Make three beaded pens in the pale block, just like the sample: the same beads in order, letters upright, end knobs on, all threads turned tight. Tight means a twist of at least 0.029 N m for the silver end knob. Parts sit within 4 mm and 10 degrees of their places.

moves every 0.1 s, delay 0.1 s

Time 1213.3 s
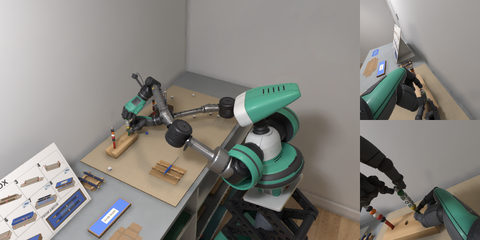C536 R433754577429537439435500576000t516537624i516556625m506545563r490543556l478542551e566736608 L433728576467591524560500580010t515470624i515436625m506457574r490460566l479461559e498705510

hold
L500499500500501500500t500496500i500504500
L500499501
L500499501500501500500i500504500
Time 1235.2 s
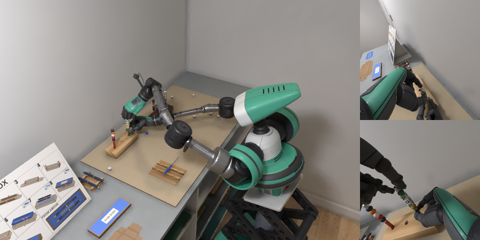C536 R433754577429537439435500576000t516538624i518557626m506545563r490543556l478542551e566736608 L433727577468591526562500578011t515471624i515434625m506456569r490459560l478460554e499703508

Lm500500502r500501505l500500504
Li500501500m500500502r500500502l500500502
hold
L499500500
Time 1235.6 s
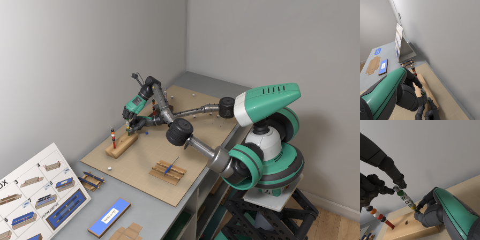C536 R433754577429537439435500576000t516538624i518557626m506545563r490543556l478542551e566736608 L433728577467591524557500582010t515471624i515435626m507457573r490460566l478461559e499704511

Rt502517494 L498500500
L498500500
hold
hold
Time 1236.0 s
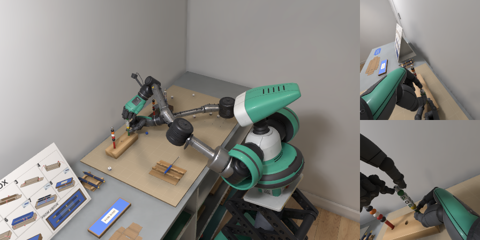C536 R433754577429537439435500576000t516538624i518557626m506545563r490543556l478542551e566736608 L433728577467591523557500582010t515471624i515436626m507457574r490460566l478461559e499704512

hold
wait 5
L500499499t500496500i501506500
hold
L500499499499501500500t500496500i501506500
